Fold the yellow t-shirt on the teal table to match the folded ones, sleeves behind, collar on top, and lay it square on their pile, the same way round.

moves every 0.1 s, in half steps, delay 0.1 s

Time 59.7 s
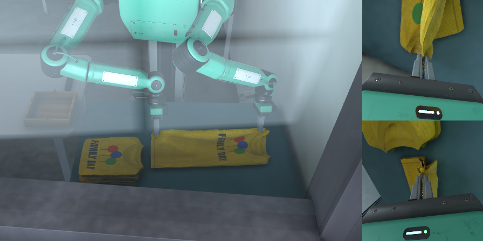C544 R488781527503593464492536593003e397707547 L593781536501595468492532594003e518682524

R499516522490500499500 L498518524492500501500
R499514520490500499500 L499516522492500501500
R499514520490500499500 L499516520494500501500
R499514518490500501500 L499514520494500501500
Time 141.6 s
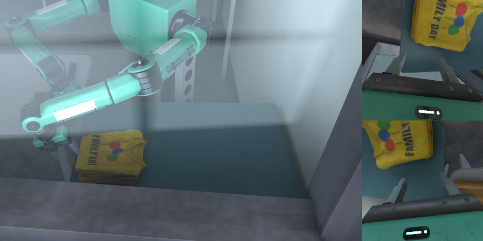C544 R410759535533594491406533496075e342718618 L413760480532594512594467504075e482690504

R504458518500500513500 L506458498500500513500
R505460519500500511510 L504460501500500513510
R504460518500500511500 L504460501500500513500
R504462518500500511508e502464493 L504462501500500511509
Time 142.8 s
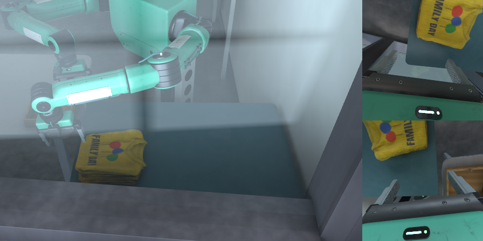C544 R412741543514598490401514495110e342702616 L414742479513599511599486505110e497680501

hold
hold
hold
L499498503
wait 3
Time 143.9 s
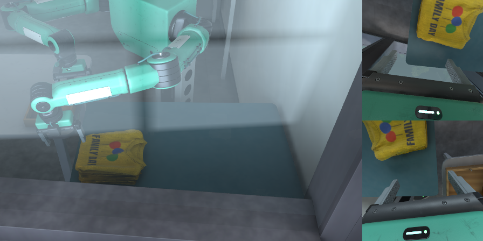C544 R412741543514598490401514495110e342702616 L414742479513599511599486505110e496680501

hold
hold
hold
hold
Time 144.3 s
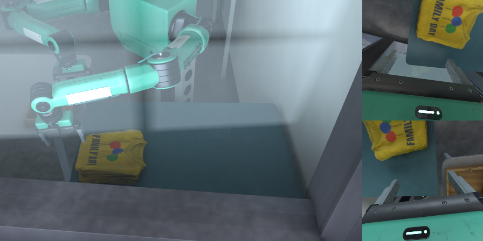C544 R412741543514598490401514495110e342702616 L414742479513599511599486505110e496680501

done
